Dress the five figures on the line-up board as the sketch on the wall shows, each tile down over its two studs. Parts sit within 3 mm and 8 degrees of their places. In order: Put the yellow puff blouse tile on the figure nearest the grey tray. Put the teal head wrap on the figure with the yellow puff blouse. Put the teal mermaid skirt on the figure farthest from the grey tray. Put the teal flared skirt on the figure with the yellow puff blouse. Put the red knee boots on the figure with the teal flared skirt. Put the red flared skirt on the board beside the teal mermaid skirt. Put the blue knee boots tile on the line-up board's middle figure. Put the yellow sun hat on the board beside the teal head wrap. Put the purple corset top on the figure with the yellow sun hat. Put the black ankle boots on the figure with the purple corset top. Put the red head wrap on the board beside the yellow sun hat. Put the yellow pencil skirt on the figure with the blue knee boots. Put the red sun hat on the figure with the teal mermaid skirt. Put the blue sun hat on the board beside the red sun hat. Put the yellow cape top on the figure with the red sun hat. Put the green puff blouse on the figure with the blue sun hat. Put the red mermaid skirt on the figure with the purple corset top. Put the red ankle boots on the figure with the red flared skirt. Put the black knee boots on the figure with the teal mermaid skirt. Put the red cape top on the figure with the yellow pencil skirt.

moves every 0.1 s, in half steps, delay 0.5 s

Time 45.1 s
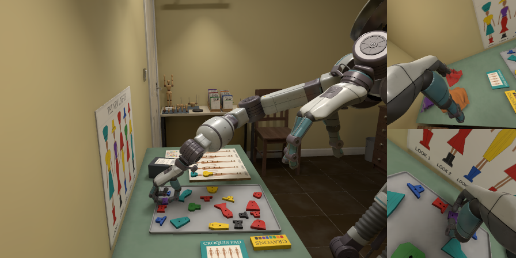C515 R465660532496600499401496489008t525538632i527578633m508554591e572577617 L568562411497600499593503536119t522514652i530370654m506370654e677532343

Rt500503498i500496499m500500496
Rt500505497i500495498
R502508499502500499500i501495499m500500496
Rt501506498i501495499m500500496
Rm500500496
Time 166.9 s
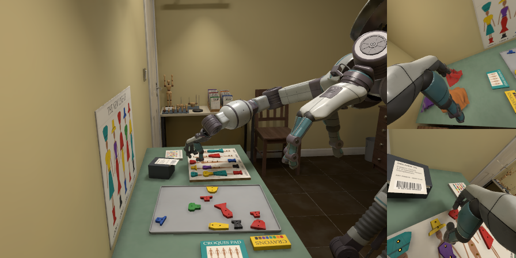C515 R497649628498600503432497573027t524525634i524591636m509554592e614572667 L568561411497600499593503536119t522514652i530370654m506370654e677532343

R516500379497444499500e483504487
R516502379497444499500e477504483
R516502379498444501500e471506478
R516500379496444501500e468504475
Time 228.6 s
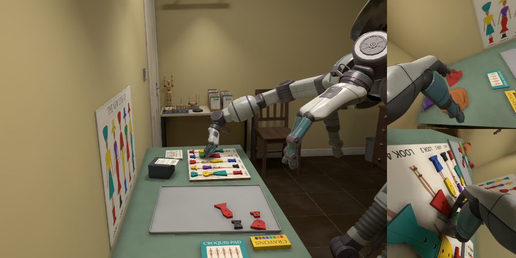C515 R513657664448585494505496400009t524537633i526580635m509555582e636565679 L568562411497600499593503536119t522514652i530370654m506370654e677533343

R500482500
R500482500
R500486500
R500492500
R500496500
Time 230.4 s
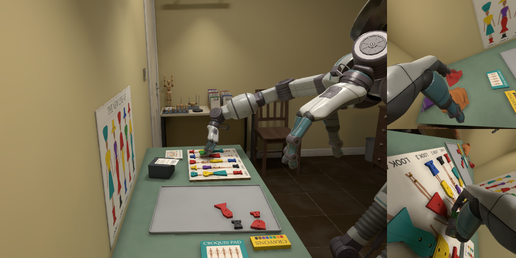C515 R514654665456590494504496400009t524538632i526579635m509555582e634562679 L568561411497600499593503536119t522514652i530370654m506370654e677532343

hold
R500498500502502495500
R500498500502502489500
R500496500501502485500
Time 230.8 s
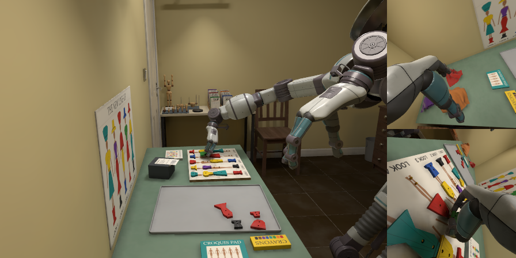C515 R515655665460591495504496400009t524538632i526579635m509555582e632563678 L568562411497600499593503536119t522514652i530370654m506370654e677532343

R500500500500502483500
R500502500
R500504500
R500504500
R500502500
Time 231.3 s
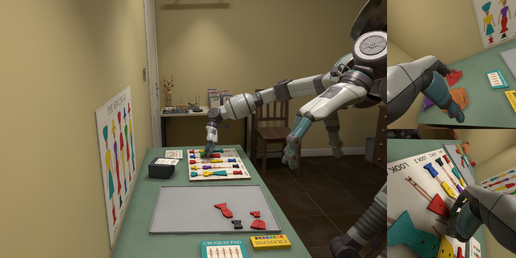C515 R515655665463593496503497400009t524538632i526579635m509555582e631563678 L568562411497600499593503536119t522514652i530370654m506370654e677532343

hold
hold
R500502500
R500504500
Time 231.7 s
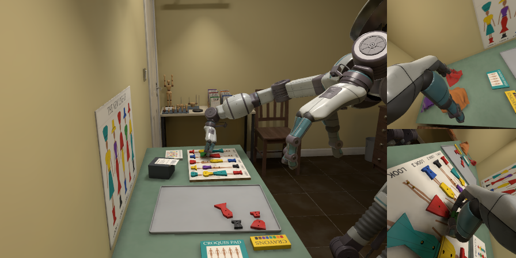C515 R515656665470595496502497400009t524538632i526579635m509555582e628563676 L567562411497600499593503536119t522514652i530370654m506370654e677532343

R500508500
R500508500
R500510500
R500512500
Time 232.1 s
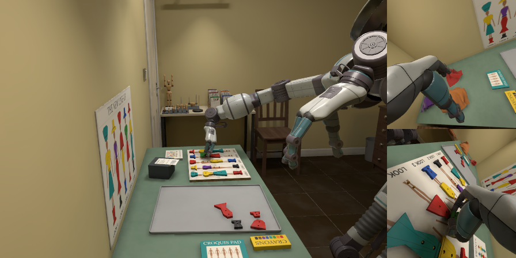C515 R515656665470595496502497400009t524538632i526579635m509555582e628563676 L568562411497600499593503536119t522514652i530370654m506370654e677532343

R499512498
R500510500
R500508500t501502500i500498500
Rt501503500i500498500
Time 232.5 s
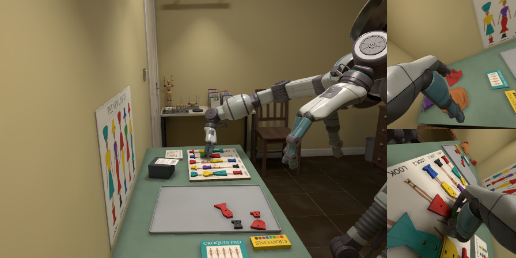C515 R515658665470595496502497400009t524538632i526579635m509555582e628564676 L568562411497600499593503536119t522514652i530370654m506370654e677532343

Ri500497500m500501498
Rt501504499
Rt501505499i501496499m500501498
Rm500500498
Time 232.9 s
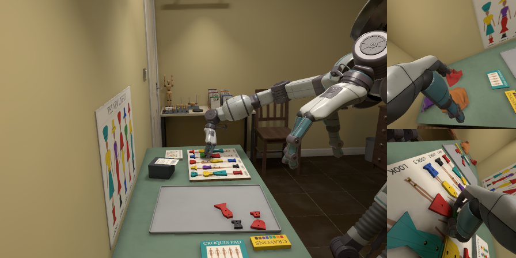C515 R515659664470595496502497400008t524538632i526579634m509555582e627565676 L568562410497600499593503536119t522514652i530370654m506370654e677532343

hold
R501504502t501505498i501495499
R503498501i500495499
R503492501
R500486500
R500484500t500503500i500497499
R500488500t500502500i500498499m500500501
R500492500m500500502
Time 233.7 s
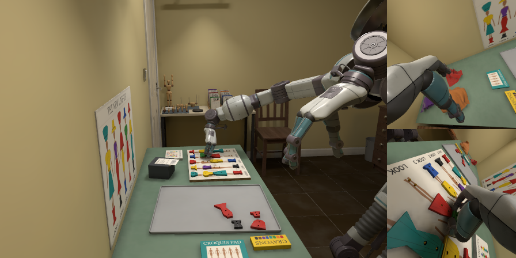C515 R515659664470595496502497400008t525539632i527578634m509556579e627565676 L568562410497600499593503536119t522514652i530370654m506370654e677532343

Rm500500503
hold
hold
R500500500499498492500
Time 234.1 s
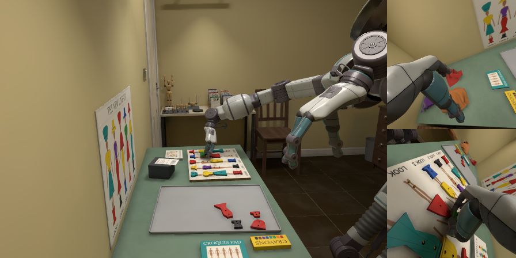C515 R515656665470595496502497400008t525539633i526579635m509556579e629564676 L568562411497600499593503536119t522514652i530370654m506370654e677532343

R497500499499498485500e467498486
R496500499501498478500m500499501
R496500499502500476500
R497500499501500474500
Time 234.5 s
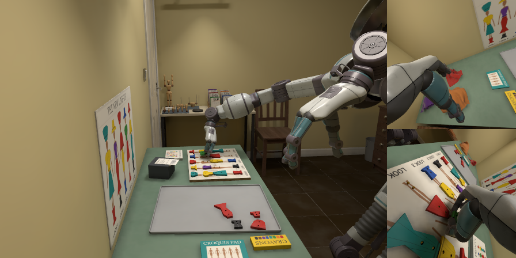C515 R515655665470595496502497400008t525538633i526579635m509555582e629564677 L568562411497600499593503536119t522514652i530370654m506370654e677532343

R497500499500500477500
R498500501500498483500
R497498499500498489500m500500499
hold
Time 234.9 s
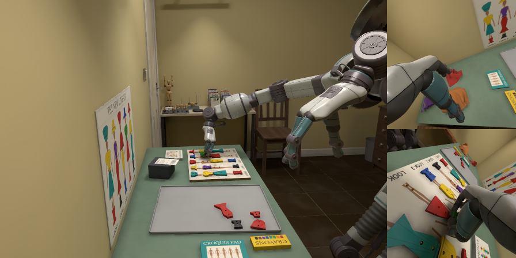C515 R515656665478597496503496400008t525538633i526579635m509555582e624563674 L568562411497600499593503536119t522514652i530370654m506370654e677532343

R500500500501500497500
Rm500500501
hold
hold
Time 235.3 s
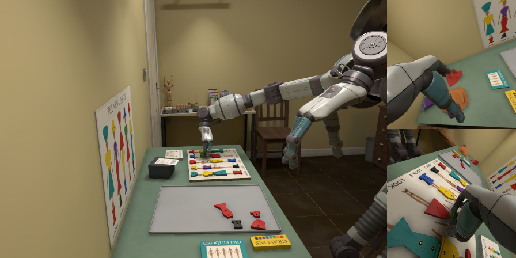C515 R515656664493600496503496400008t525538633i526579635m509555583e615565669 L568562411497600499593503536119t522514652i530370654m506370654e677532343

R500506500
R503510501500502500500
R503510501
R501506502
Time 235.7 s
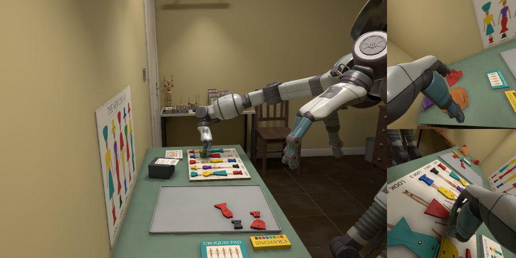C515 R515656665495600496503496400008t525538633i526579635m509555582e613565668 L568562411497600499593503536119t522514652i530370654m506370654e677532343

R500506500
R500508500
R500508500
R500508500
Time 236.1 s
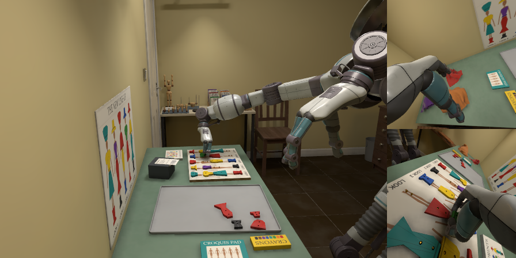C515 R515657665495600496502496400008t525538633i526579635m509555583e613566668 L568562411497600499593503536119t522514652i530370654m506370654e677532343

R500508500
R500506500
R500504500
R500506500
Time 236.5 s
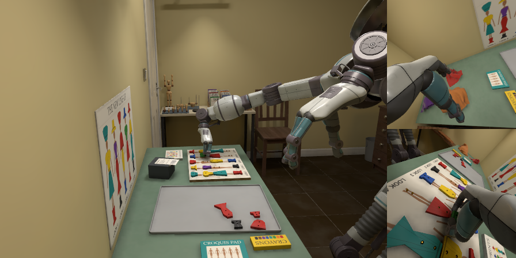C515 R515658665495600496502496400008t525538633i526579635m509555583e613566668 L568562411497600499593503536119t522514652i530370654m506370654e677532343

hold
Rt500503499m500501499
Rt500504498i500497499m500501498
Rt501505498i501496499m500501497
Ri501495499
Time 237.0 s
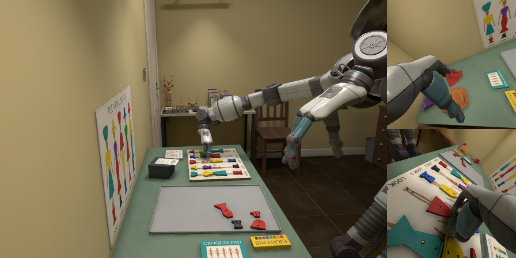C515 R515659665495600496502496400008t525538633i526579634m509555583e613567667 L568562410497600499593503536119t522514652i530370654m506370654e677532343

Rt501505499m500500498
hold
Rt500503499i500498499
R500504500t500500499i500500499m500500501
R500502500t500499500i500501500
hold
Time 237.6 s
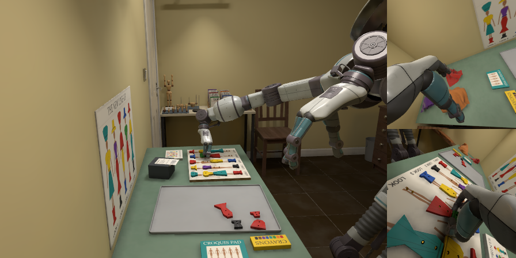C515 R515659665495600496502496400007t525539632i527578634m509556579e613567667 L568562410497600499593503536119t522514652i530370654m506370654e677532343

Rt500499500
R500502500t500498500i500501500
Rt500494501i499505500
Rt500491503i499508501m500499506
Rt500491502i499508501m500500507
Rt500491501i499506501m500500507
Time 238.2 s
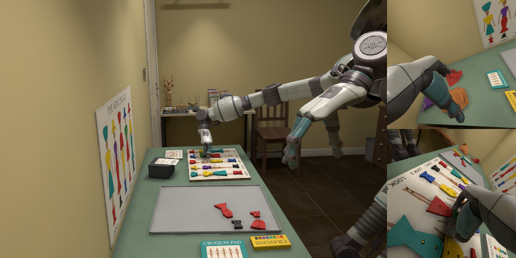C515 R515659665495600496502496400009t525538632i526579634m509556580e613567667 L568562411497600499593503536119t522514652i530370654m506370654e677532343

R500500506t499492501i499504501m500500507
R501496508t499494501i499501501m500499506
R501488508t499497501i500499500
R500482506t500501500i501495499m500500499
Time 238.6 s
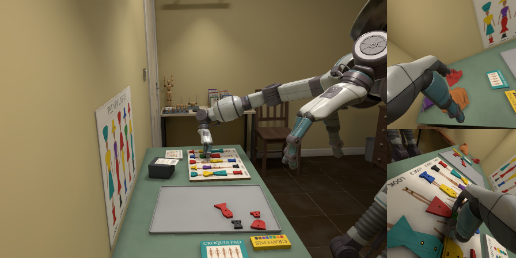C515 R515659664495600496502496400014t525535632i526584634m509555582e613567667 L568562410497600499593503536119t522514652i530370654m506370654e677532343

R501480504t501505499i501493498m500499496
R500480500t501506498i501494498
R499484498t500498501i500501501m500500502
R499490498m500501504
